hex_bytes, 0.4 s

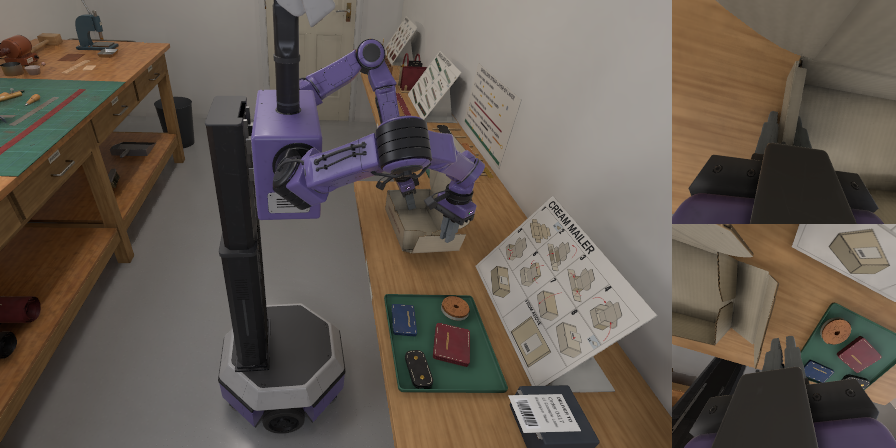R 342 687 888, 0 100 0, 59 0 -81, 8. L 311 817 1239, 36 93 5, 13 1 -99, 19. Base. Camera 841, 3 60 80, 100 -5 0

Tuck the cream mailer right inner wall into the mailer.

8107D69AC7F57ECB71FF5800800800800800800CB7800800800
